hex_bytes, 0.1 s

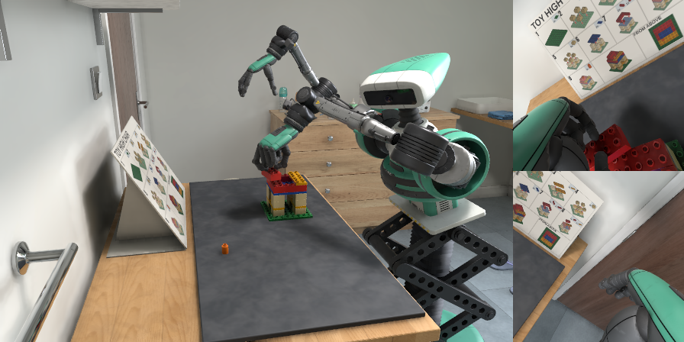R 7 204 1454, 0 100 1, -98 0 -18, 96, tips 15 -12 123, 21 106 124, 4 106 125, -13 107 122, -28 104 102. L 39 368 1065, 0 100 0, 93 0 36, 8, tips 18 -31 107, 18 -62 108, 7 -45 63, -10 -43 56, -22 -42 51. Base. Camera 513, 0 32 95, 100 1 0

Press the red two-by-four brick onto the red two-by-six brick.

800800800800800800000800800800800800800800800800800800800800800800833834842806803881FFF800800800800800800800800800800800800800800800800800800
